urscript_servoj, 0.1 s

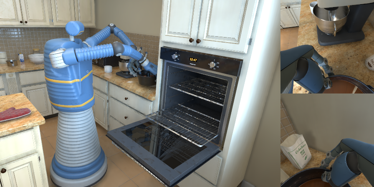R joints 103 -19 63 59 70 54 -42, 793 356 1043, 21 56 -80, 86 -49 -11, 0, tips 30 61 198, 50 84 199, 8 83 198, -22 82 194. L joints 139 53 30 119 93 77 27, 585 494 1038, 56 3 -83, 71 -52 47, 0, tips 27 -62 197, 47 -84 198, 7 -87 199, -22 -83 194. Torso joints 321. Camera 721 -1713 1625, -5 93 -35, 100 7 4
servoj([1.7975, -0.3299, 1.1009, 1.0334, 1.2146, 0.9448, -0.7367]) # right
rq_move(255) # right
set_thumb([0.030, 0.061, 0.198]) # right
set_index([0.050, 0.084, 0.199]) # right
set_middle([0.008, 0.083, 0.198]) # right
set_ring([-0.022, 0.082, 0.194]) # right
servoj([2.4229, 0.9163, 0.5301, 2.0757, 1.6189, 1.3486, 0.4790]) # left
rq_move(255) # left
set_thumb([0.027, -0.062, 0.197]) # left
set_index([0.047, -0.084, 0.198]) # left
set_middle([0.007, -0.087, 0.199]) # left
set_ring([-0.022, -0.083, 0.194]) # left
set_torso([0.321])

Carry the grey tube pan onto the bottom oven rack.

servoj([1.8030, -0.3220, 1.1019, 1.0439, 1.2076, 0.9368, -0.7379]) # right
set_thumb([0.033, 0.108, 0.175]) # right
set_index([0.036, 0.059, 0.187]) # right
set_middle([0.008, 0.072, 0.192]) # right
set_ring([-0.022, 0.083, 0.194]) # right
servoj([2.4457, 0.9337, 0.5278, 2.0913, 1.6095, 1.3517, 0.4696]) # left
rq_move(254) # left
set_thumb([0.033, -0.107, 0.175]) # left
set_index([0.036, -0.060, 0.188]) # left
set_middle([0.008, -0.073, 0.192]) # left
